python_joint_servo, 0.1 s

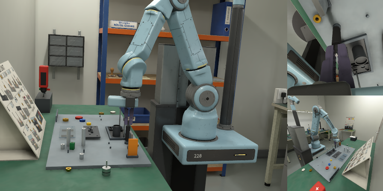R joints 93 19 29 133 -25 37 -52, 192 -327 95, 2 0 -100, -17 -98 0, 4. Torso joints 496. Base. Camera 1244 -527 383, -96 23 -18, 22 97 6
arm.servo_j([1.623, 0.324, 0.504, 2.314, -0.434, 0.640, -0.902])
arm.gripper.move(0.004)
torso.move(0.496)
base.move(0.000, 0.000, 0.000)

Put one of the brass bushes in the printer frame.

arm.servo_j([1.637, 0.330, 0.512, 2.312, -0.418, 0.639, -0.917])
arm.gripper.move(0.000)
